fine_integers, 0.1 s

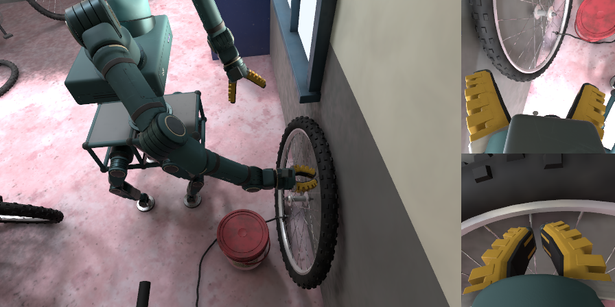R 640 -435 560, 99 0 -14, -3 -97 -22, 8. L 461 -171 715, 39 -42 -82, -92 -12 -37, 81. Camera 432 -958 1388, -5 62 -78, 99 -4 -9
64011,-43525,55956,-22506,2536,-19574,789,46080,-17090,71526,21365,-20574,9239,8059

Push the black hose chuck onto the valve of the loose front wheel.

62522,-43563,56056,-22501,2533,-19579,1903,46081,-17077,71530,21366,-20575,9238,8016
